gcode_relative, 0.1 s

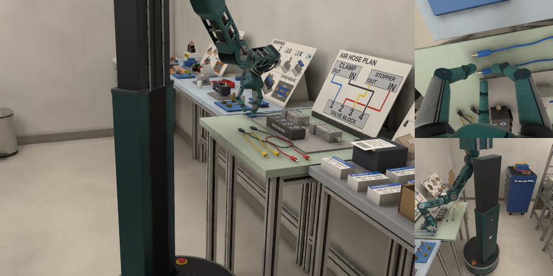R 111 458 36, 0 1 -100, 100 10 0, 34, tips 0 -25 152, 22 13 153, -22 13 153. Base. Camera 760 -1366 535, -40 86 -31, 91 43 1

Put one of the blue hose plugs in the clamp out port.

G91 G1 X-0.2 Y0.3 Z-4.8 A0.0 B0.0 C0.0 S34.7
